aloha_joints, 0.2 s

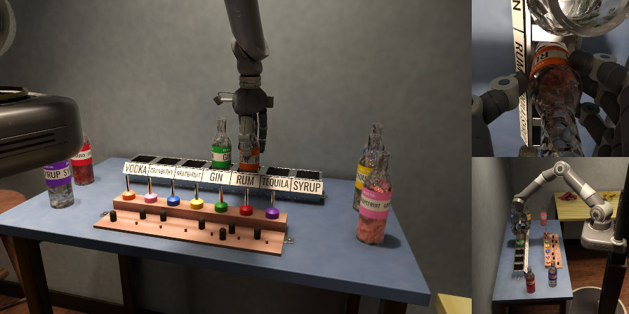R joints 31 53 33 90 -51 54 -15, 671 -88 132, 3 0 -100, 96 30 3, 56, tips 0 -36 175, 30 29 177, 0 43 179, -30 27 177. Torso joints 875. Camera -139 -516 406, 82 48 -31, 51 -86 1
[0.539, 0.925, 0.573, 1.563, -0.886, 0.949, -0.266, 0.37, 0.000, -0.036, 0.175, 0.030, 0.029, 0.177, 0.000, 0.043, 0.179, -0.030, 0.027, 0.177, 0.875]

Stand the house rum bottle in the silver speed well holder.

[0.553, 0.903, 0.582, 1.556, -0.876, 0.980, -0.300, 0.44, 0.000, -0.044, 0.175, 0.030, 0.041, 0.177, 0.000, 0.050, 0.178, -0.030, 0.041, 0.177, 0.875]
